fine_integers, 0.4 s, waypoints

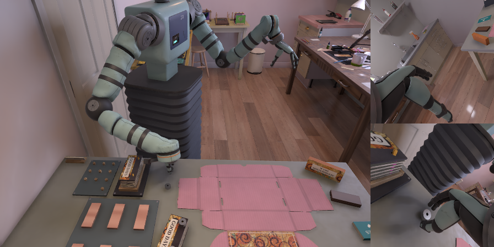R 188 -384 842, 0 0 -100, -35 94 0, 35, tips 13 15 104, 20 63 105, 6 63 105. L 526 183 1115, 0 0 -100, -100 0 0, 81, tips 13 10 103, 18 -89 104, 3 -90 105. Base. Camera 525 -971 1519, -34 75 -57, 92 40 -3
18773,-38387,84225,5512,-30905,-50,3525,1263,1543,10449,2007,6318,10524,589,6337,10512,52551,18333,111532,22190,-22204,-35,8060,1277,1033,10332,1779,-8904,10426,345,-8952,10525,0,0,0

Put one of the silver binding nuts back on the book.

18802,-38428,83357,5510,-30921,-16,1388,1267,2448,10452,2008,5509,10527,547,5530,10517,52541,18334,111539,22195,-22209,-25,8060,1277,1033,10332,1779,-8904,10426,345,-8952,10525,1,12,2
